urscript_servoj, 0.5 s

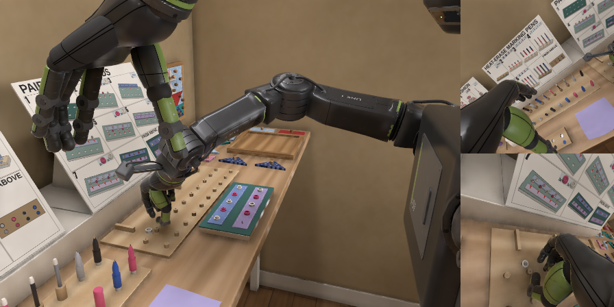R joints 101 5 -107 72 -111 86 -76, 590 -23 30, -1 0 -100, 82 -57 -1, 9, tips 17 30 106, 18 64 108, 6 44 74, -10 40 66, -21 39 59. L joints -4 134 34 102 119 -70 34, 424 286 327, 0 0 -100, -100 0 0, 96, tips 15 12 123, 21 -106 124, 4 -106 125, -13 -107 122, -28 -104 102. Torso joints 328. Base. Camera 214 566 435, 31 -89 -34, -94 -33 0
servoj([1.7629, 0.0893, -1.8687, 1.2651, -1.9296, 1.4963, -1.3307]) # right
rq_move(231) # right
set_thumb([0.017, 0.030, 0.106]) # right
set_index([0.018, 0.064, 0.108]) # right
set_middle([0.006, 0.044, 0.074]) # right
set_ring([-0.010, 0.040, 0.066]) # right
set_little([-0.021, 0.039, 0.059]) # right
servoj([-0.0627, 2.3322, 0.5880, 1.7852, 2.0839, -1.2217, 0.5967]) # left
rq_move(0) # left
set_thumb([0.015, 0.012, 0.123]) # left
set_index([0.021, -0.106, 0.124]) # left
set_middle([0.004, -0.106, 0.125]) # left
set_ring([-0.013, -0.107, 0.122]) # left
set_little([-0.028, -0.104, 0.102]) # left
set_torso([0.328])
set_base([0.000, 0.000, 0.0000])

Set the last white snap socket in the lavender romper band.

servoj([1.7278, 0.0129, -1.8790, 1.1256, -1.9356, 1.4885, -1.3438]) # right
rq_move(230) # right
set_index([0.017, 0.064, 0.107]) # right
set_middle([0.007, 0.043, 0.074]) # right
set_ring([-0.010, 0.040, 0.065]) # right
set_little([-0.021, 0.040, 0.060]) # right
servoj([-0.0625, 2.3324, 0.5884, 1.7854, 2.0848, -1.2218, 0.5972]) # left
set_base([0.000, 0.000, 0.0003])
